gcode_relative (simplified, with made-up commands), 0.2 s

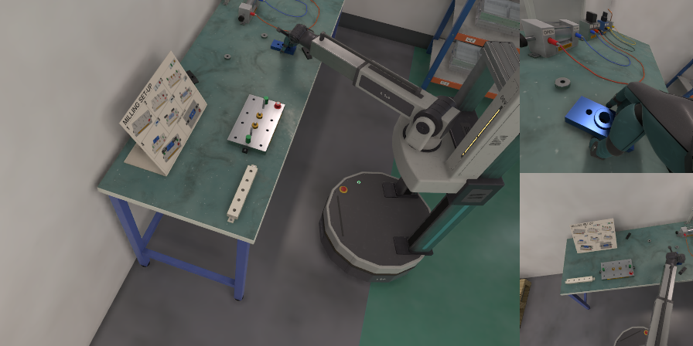R 588 -643 18, 32 -12 -94, -35 -94 0, 40, tips 15 7 122, 15 88 122, 6 36 87, -8 31 78, -18 32 70. Base. Camera 833 1075 1415, -7 -55 -83, -100 1 7

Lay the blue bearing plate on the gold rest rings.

G91 G1 X0.7 Y-0.4 Z-0.3 A0.0 B0.0 C0.0 S37.3
M100 (thumb) 0.1 3.1 0.0
M100 (index) 0.0 -3.2 0.4
